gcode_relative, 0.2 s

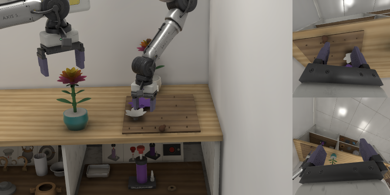R 505 -139 492, 0 0 -100, 0 -100 0, 94. L 153 323 123, 2 -3 -100, -77 -64 0, 60. Base. Camera 1715 -580 927, -80 46 -39, 52 86 -3

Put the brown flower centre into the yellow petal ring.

T2 G91 G1 X23.6 Y21.9 Z-25.2 A3.7 B2.4 C-6.3 S59.7
